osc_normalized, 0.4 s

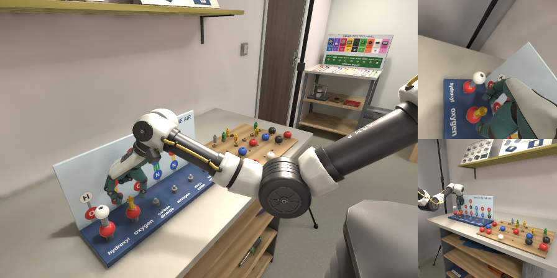R 636 -137 111, 0 0 -100, 87 49 0, 44, tips 15 18 124, 24 76 125, 6 77 125, -10 41 59, -22 40 54. Base. Camera 280 228 520, 29 -84 -46, -95 -32 -2

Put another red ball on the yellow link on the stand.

[-0.108, -0.329, 0.131, 0.001, -0.002, -0.096, 0.01, 0.000, 0.000, 0.000, 0.000, 0.000, 0.000, 0.000, 0.000, 0.000, 0.001, -0.001, 0.017, 0.000, -0.004, 0.019, 0.000, 0.000, 0.000]
